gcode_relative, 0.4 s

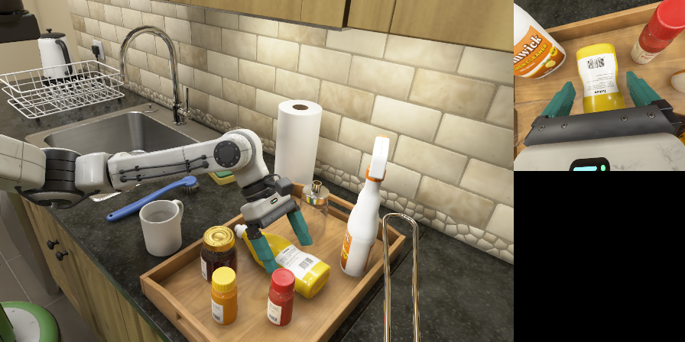R 572 520 969, 62 -1 -79, -1 -100 0, 94. Camera 855 100 1457, -57 64 -52, 73 68 3

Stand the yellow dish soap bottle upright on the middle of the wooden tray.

G91 G1 X7.0 Y-0.5 Z-22.7
